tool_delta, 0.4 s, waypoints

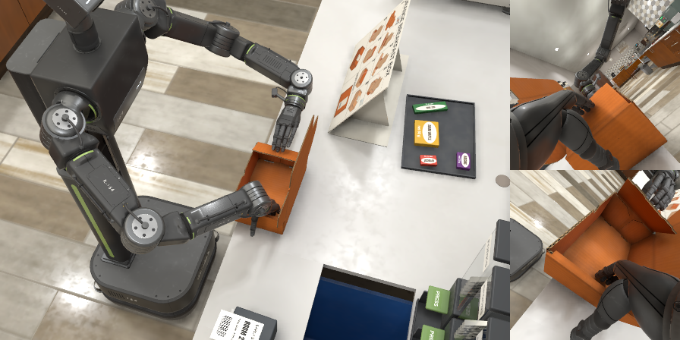R -32 1405 780, -10 96 -28, 40 29 87, 81, tips 13 -10 103, 18 88 105, 3 89 105, -10 90 102, -24 88 86. L 29 1345 1011, -20 78 -59, 26 63 74, 81, tips 13 10 103, 18 -89 104, 4 -89 105, -11 -91 102, -24 -88 86. Base. Camera 2323, -3 83 56, 100 3 0

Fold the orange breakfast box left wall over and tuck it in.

R502499508503501499500t499500501i500501499m503503501r500500500l501500500 L488506530484501501500t500500500i500500500m499499499r500500500l500500500 B500500500
